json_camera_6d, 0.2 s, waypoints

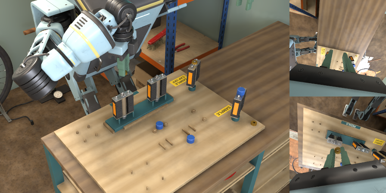R -67 -85 1194, 0 77 64, 37 -59 71, 19. L 349 -325 1313, 0 77 64, 62 50 -60, 32. Base. Camera 1762, 0 -77 -64
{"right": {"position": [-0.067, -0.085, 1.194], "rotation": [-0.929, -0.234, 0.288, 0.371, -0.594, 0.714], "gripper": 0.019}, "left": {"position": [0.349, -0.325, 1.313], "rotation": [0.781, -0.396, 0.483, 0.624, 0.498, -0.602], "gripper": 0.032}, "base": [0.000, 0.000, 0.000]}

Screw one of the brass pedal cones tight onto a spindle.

{"right": {"position": [-0.073, -0.056, 1.199], "rotation": [-0.999, -0.019, 0.031, 0.036, -0.638, 0.769], "gripper": 0.000}, "left": {"position": [0.349, -0.327, 1.312], "rotation": [0.785, -0.397, 0.476, 0.620, 0.492, -0.611], "gripper": 0.033}, "base": [0.000, 0.000, 0.000]}
